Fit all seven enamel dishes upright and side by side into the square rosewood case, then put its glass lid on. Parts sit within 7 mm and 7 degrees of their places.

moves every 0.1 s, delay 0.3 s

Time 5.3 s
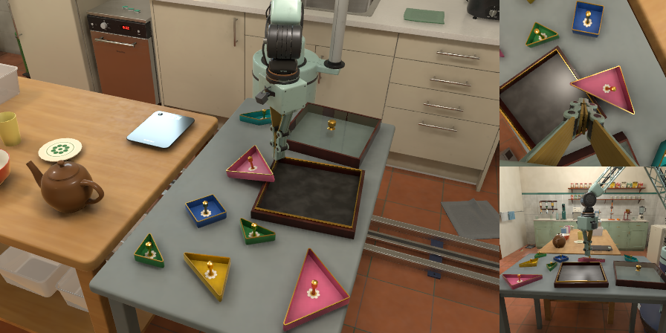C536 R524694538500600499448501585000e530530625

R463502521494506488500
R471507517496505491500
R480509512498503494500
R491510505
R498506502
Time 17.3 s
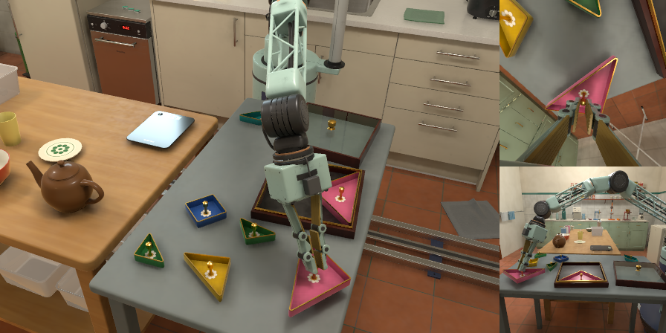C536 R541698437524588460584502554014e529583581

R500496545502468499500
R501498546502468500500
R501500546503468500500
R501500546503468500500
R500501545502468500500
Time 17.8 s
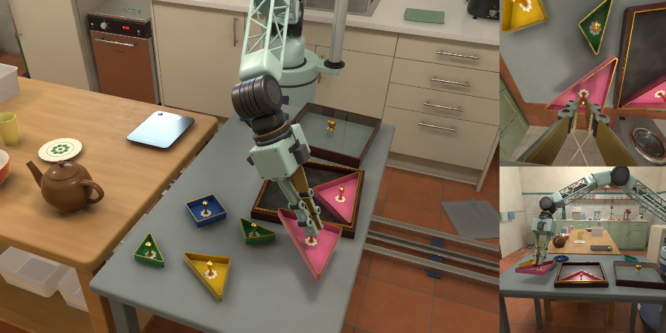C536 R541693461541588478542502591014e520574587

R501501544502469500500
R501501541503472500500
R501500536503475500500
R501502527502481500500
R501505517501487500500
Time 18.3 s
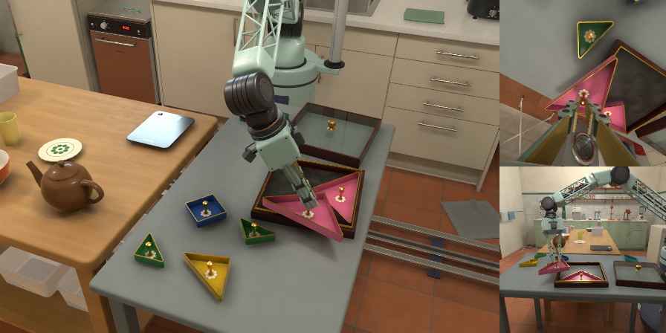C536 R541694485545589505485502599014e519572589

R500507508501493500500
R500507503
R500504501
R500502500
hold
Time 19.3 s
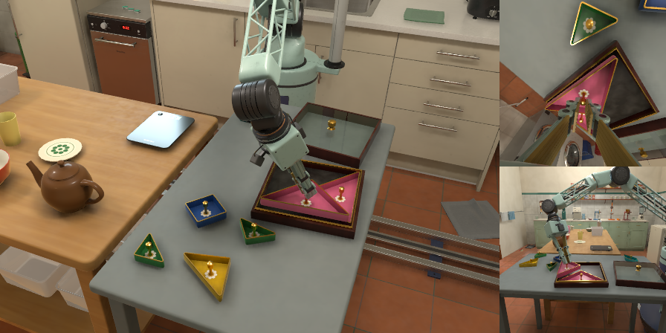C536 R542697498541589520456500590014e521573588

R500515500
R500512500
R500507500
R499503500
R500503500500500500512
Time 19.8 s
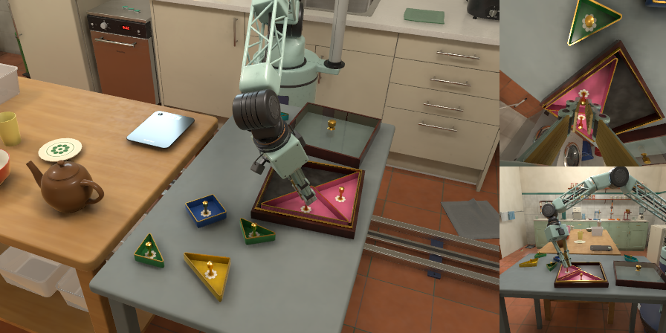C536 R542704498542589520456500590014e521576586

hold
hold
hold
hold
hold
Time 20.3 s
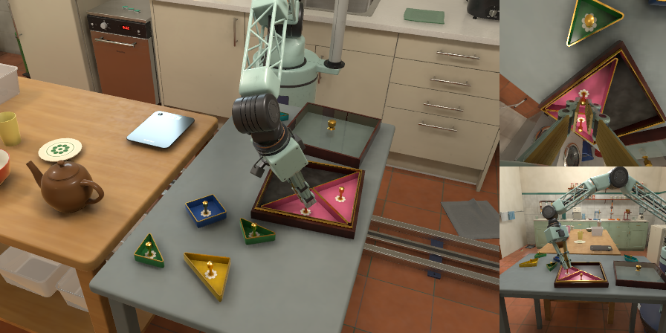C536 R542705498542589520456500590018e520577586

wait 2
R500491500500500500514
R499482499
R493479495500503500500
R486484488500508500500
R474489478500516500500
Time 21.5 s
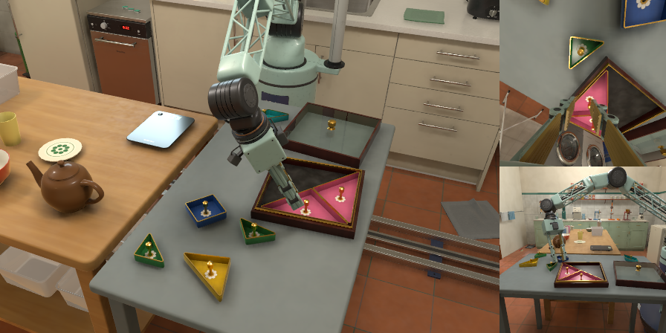C536 R529696487545589509482499598040e514576587

R454501461498529500500
R454500461498529501500
R455502460498529501500
R457501461497528501500
R458502464497526501500
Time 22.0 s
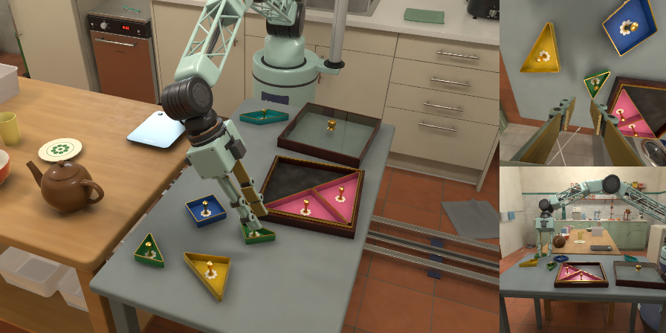C536 R504695466544589486534498594040e499584586

R464504468498523501500
R474505475498518502500
R483507483498512502500
R492507491497507501500
R497508497498503501500
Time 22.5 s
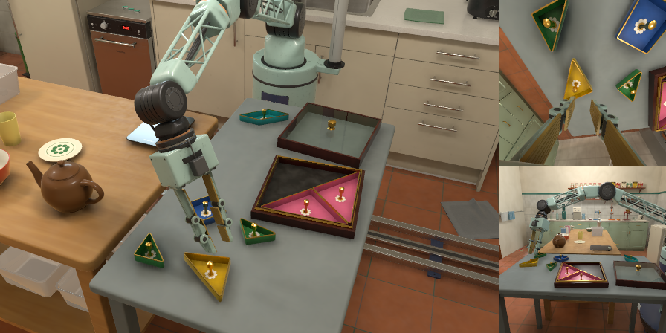C536 R482696447533589469572498569040e491594584

R500505500
hold
hold
hold
R500507500500500500490
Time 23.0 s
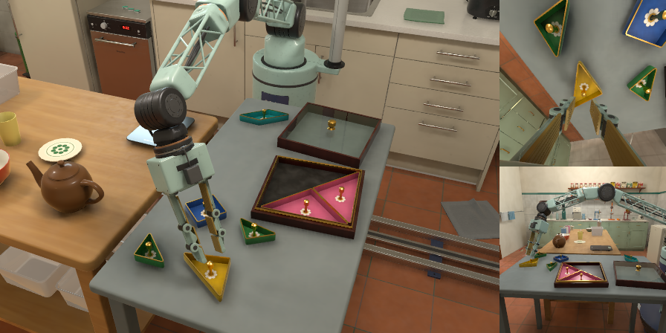C536 R479700444529589464578499563040e491596583

R500514500
R500518500
R500517500
R499513500
R499508500
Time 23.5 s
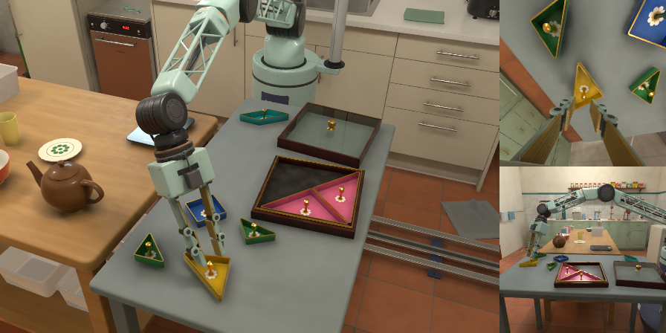C536 R479703444529589464578500563034e491596583

R500502500
hold
R500500500500500500470
hold
R500500500
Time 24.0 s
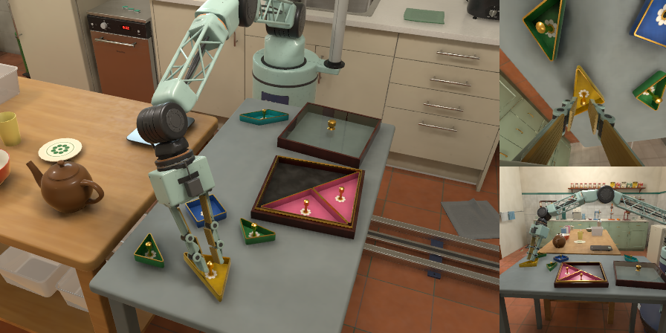C536 R479708444529589464578500563030e490599582

hold
hold
hold
hold
hold
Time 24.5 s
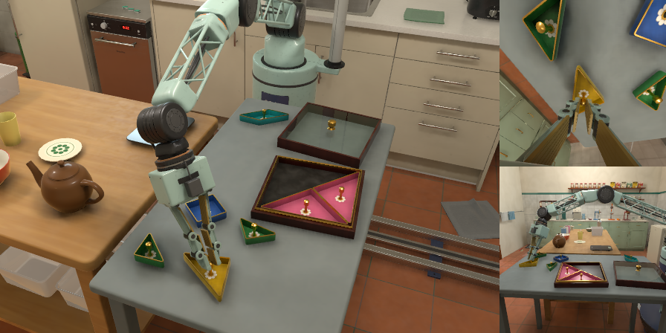C536 R479708444529589464578500563014e490599582

R501490501
R502479504500498500500
R507468515500494501500
R514467527500489500500
R521472540501484500500
R524481548502480500500
R528490552503478499500
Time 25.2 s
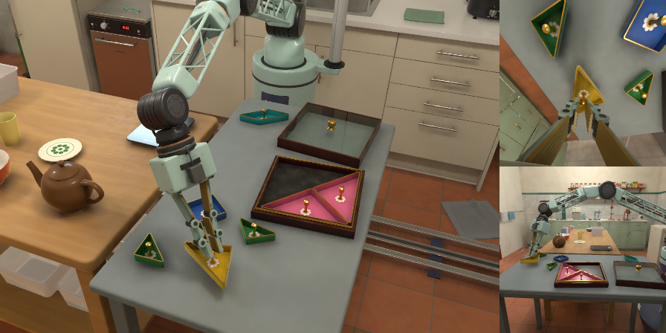C536 R482699448531588465574501567014e491592584

R528495554503477499500
R529498554503477499500
R529499553503477499500
R529500554503477500500
R529501554503477500500
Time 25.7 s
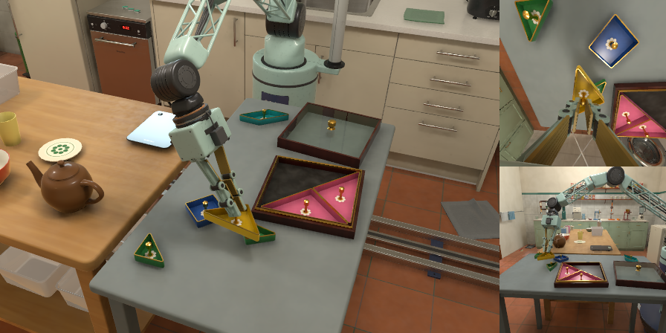C536 R495691475540588477545503589014e495569596

R529500553503477500500
R529500553504476500500
R529500554503476500500
R529500554503477499500
R530501554503477499500
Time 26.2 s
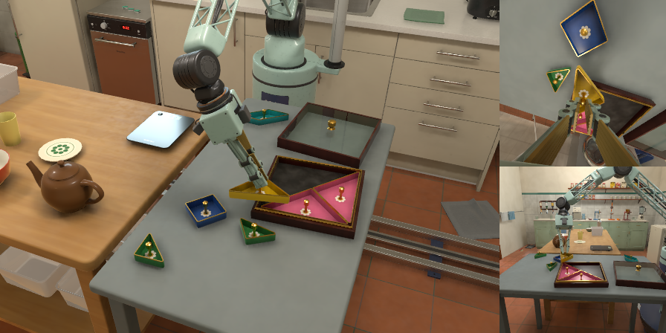C536 R511691505545589495505503600014e501555605

R529502552503477500500
R526502548503479500500
R522504542503482500500
R516507529502487500500
R510509519502491500500
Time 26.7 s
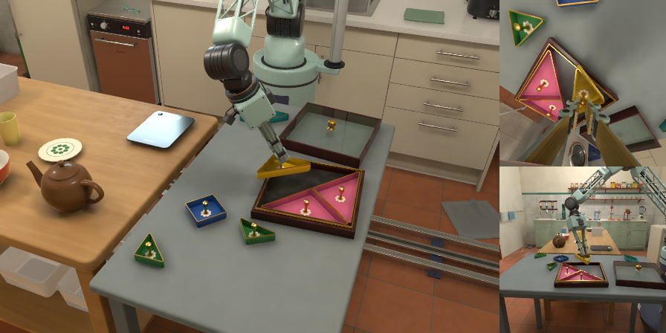C536 R527692534543589514465502593014e511545612

R504510508
R501509502
R500505500
R500502500
hold
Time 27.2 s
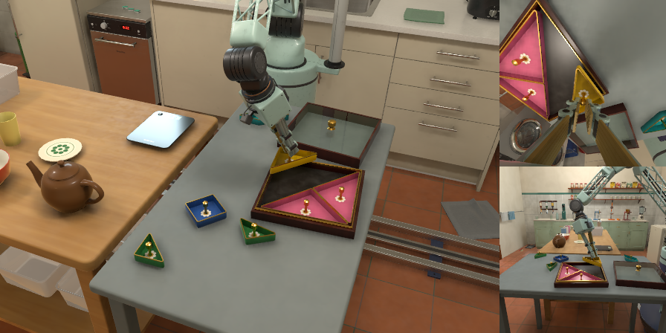C536 R533696546539589523449500586014e517542613

hold
hold
R500505500
R500511500500499500500
R500515500
R500515500
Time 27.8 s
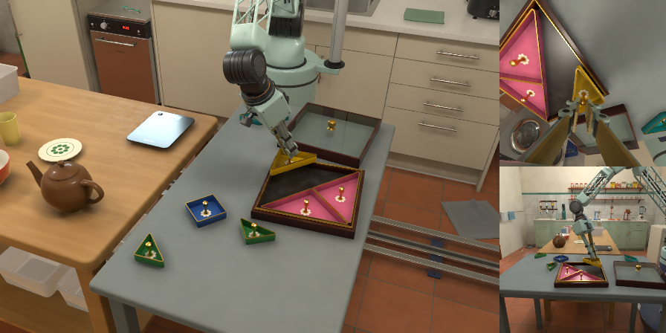C536 R533697546540589523449500586014e517543612

R500513500
R500508500
R500504500
R500502500500500500513
R500501500
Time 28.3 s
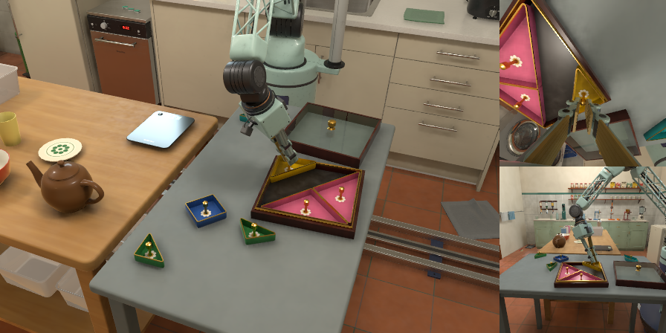C536 R533704546540589524448500586014e516547608

hold
hold
hold
hold
hold
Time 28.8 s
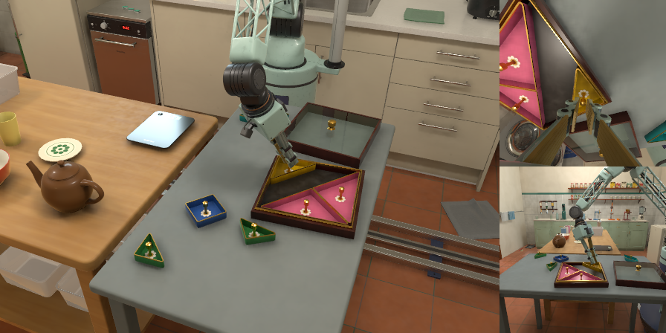C536 R533706546540589524448500586024e516548608

hold
R500491500500500500513
R499482499500501500500
R493479494499504500500
R485484487500507500500
R473489476500513500500
R463493466500520501500
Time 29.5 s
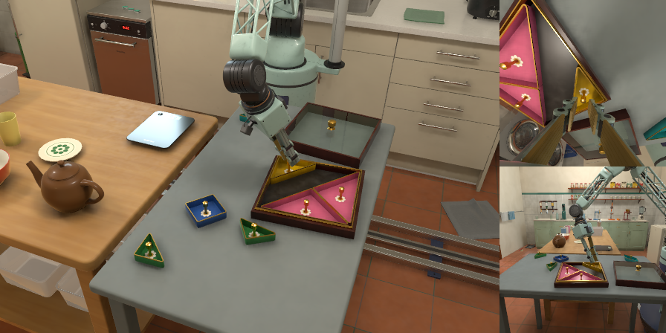C536 R533702545540589524449500586035e516546610

R456496461500523501500
R454499459499524501500
R454500458498524501500
R454500459498524501500
R455501458499524502500
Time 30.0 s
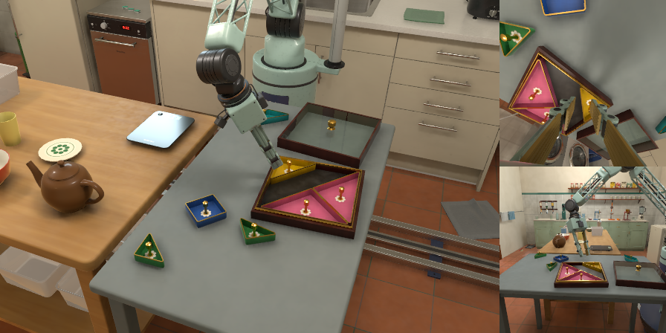C536 R517695531543589512475499597040e506548610

R455501458499524502500
R455501458498524502500
R454501458498525502500
R455501458498525502500
R455501458498525503500
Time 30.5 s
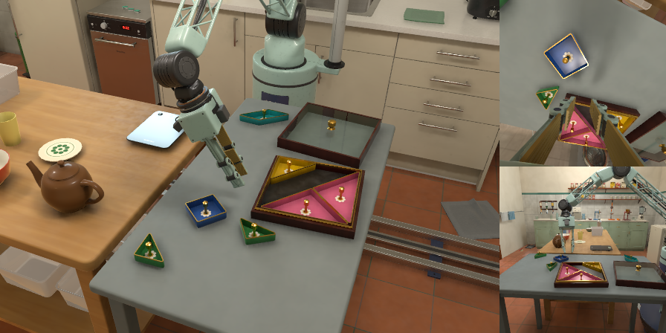C536 R492695508543590494518497598040e492557607

R455500458498524503500
R456500458498524502500
R454502457498525502500
R456502458498525503500
R459503460498523503500
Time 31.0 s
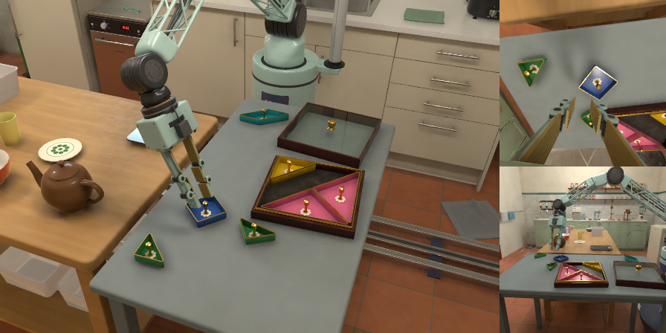C536 R468695486534591478559498581040e483568602

R464504464498520502500
R473506473498515502500
R482507481498511502500
R491507490
R497508496
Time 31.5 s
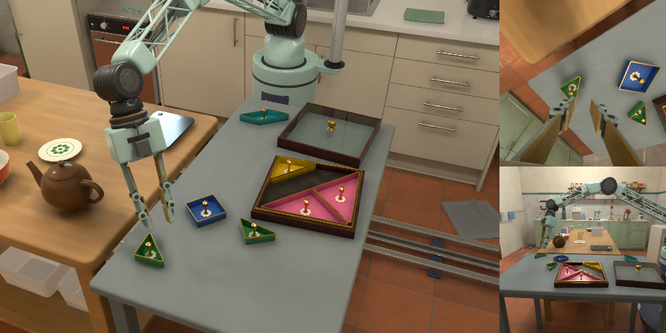C536 R445696465521592468587498549040e476585594

R500505499498501501500
hold
R500501500
hold
hold
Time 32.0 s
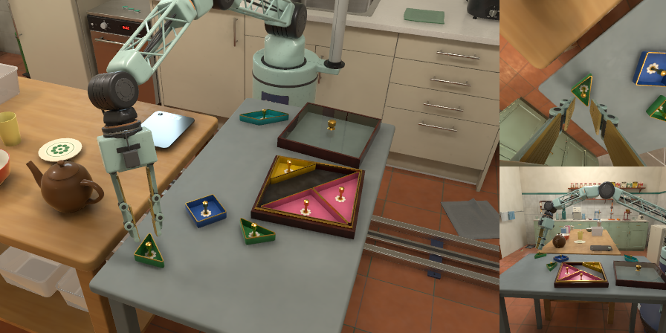C536 R440700460516592465591499541040e475590592

R500506500500500500490
R500513500
R500518500
R500518500
R500514500
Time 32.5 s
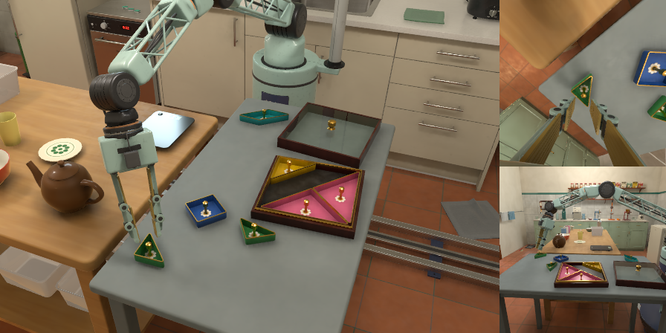C536 R440700460516592464591500540039e475590592

R500509500
hold
hold
hold
R500500500500500501470
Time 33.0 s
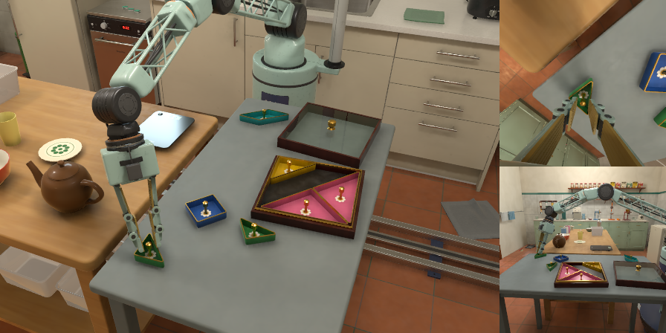C536 R440709460516592465591499540030e474593591

hold
R500500500500500500500
R500500500
hold
hold
hold
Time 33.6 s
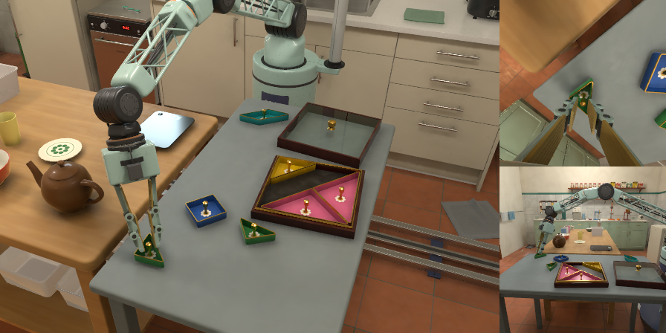C536 R440709460515592464591500540020e475593591

hold
R501489501
R504478502500498500500
R514469509500490500500
R525469516501481500500
R536473524501474500500
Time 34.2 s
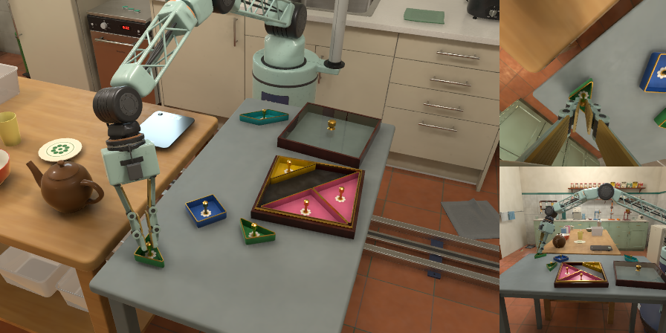C536 R440707460516592464591500540014e475592591

R543481528501470499500
R547491529502468498500
R546495529502467498500
R546499529503467499500
R546500529503467499500
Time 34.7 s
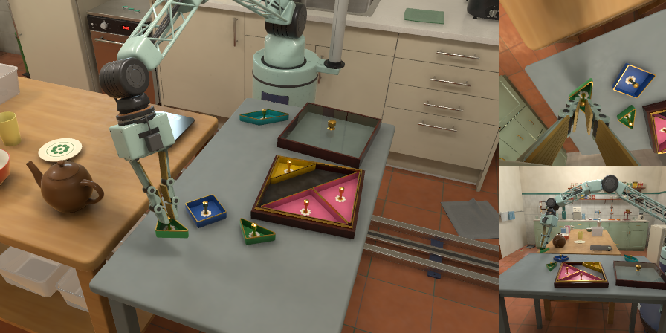C536 R455693469526592471571503570014e480578596

R547500528502467499500
R546501529502467499500
R547500529502467499500
R547500529503467499500
R547500529503467499500
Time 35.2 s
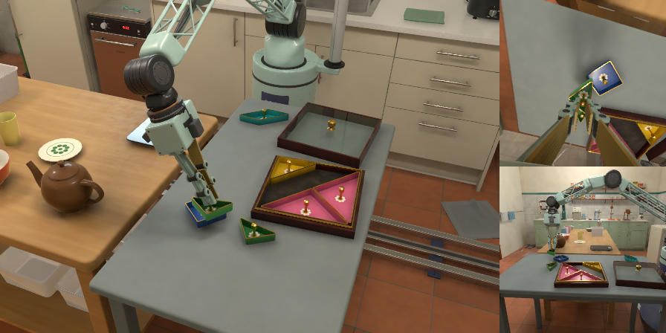C536 R479691485537593491518502598014e488573596

R547500529502468500500
R547501529502468500500
R547501529502467500500
R547502529502467500500
R547501529502468500500
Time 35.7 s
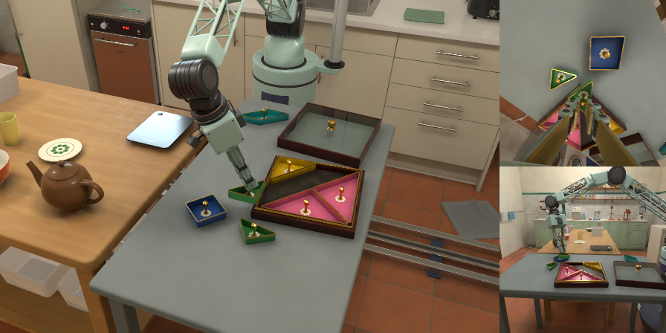C536 R505691501535593515459501591014e504569594

R543502527502471500500
R537504523502474500500
R527506517501481500500
R518509511501488499500
R509509506
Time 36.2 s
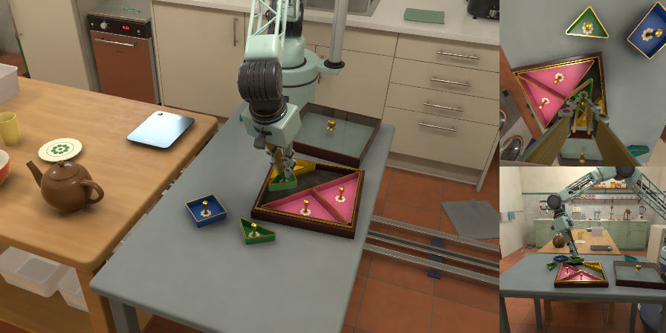C536 R529692516520593532415500552014e524562594

R502508502501499499500
R499505500
hold
R500500500
hold
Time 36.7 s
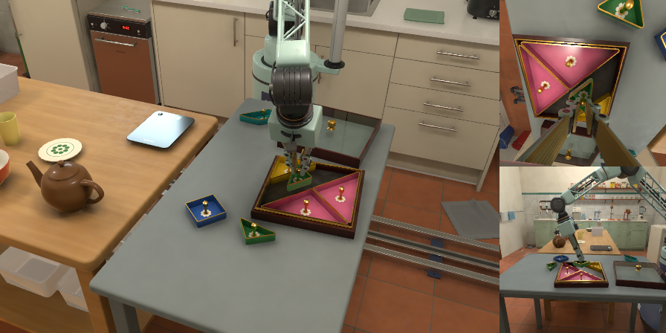C536 R538696522513592537406500534014e532562594

hold
R500506500
R500512499
R500515499
R500515500
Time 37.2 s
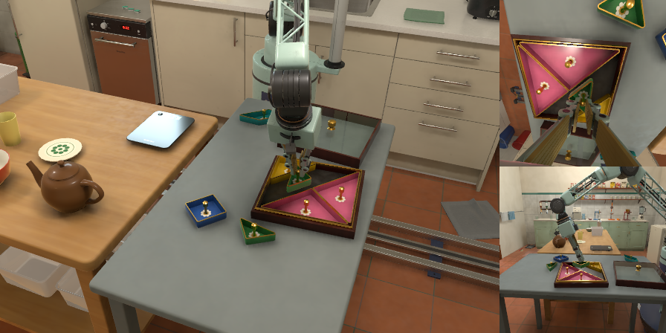C536 R538697521513592537406500534014e532562594

R500512500
R500509500
R500504500
R500502500499500500513
R500501500
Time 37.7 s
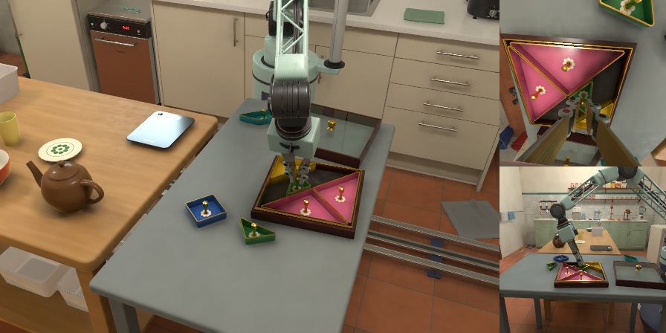C536 R538704521513592537406500534014e532566591

hold
hold
hold
hold
hold
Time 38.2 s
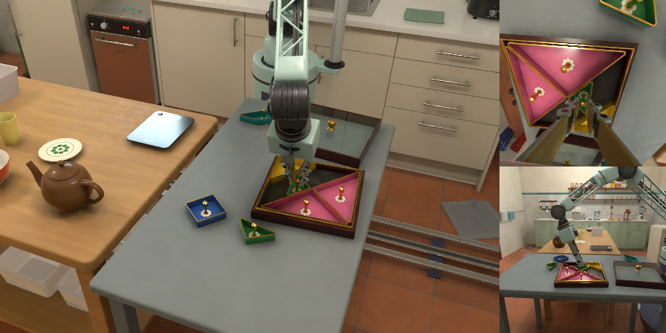C536 R538706521513592536406500534024e532566591

hold
R500491500500500500513
R499482500
R493480498499500501500
R483485494498501501500
R468488489495501502500
R454491485493500503500
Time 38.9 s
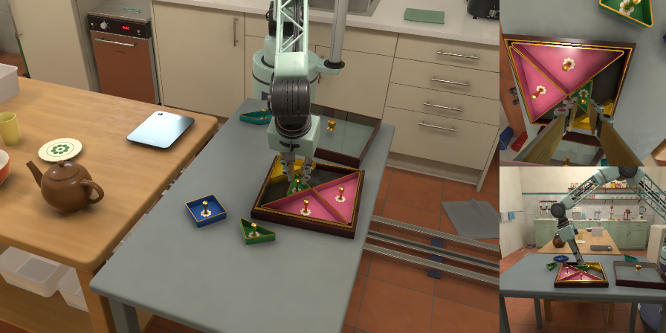C536 R538702521513592536406500534031e532564593

R447496483491500503500
R445500482491500503500
R444500483490501504500
R444501481490501505500
R443501481490500505500
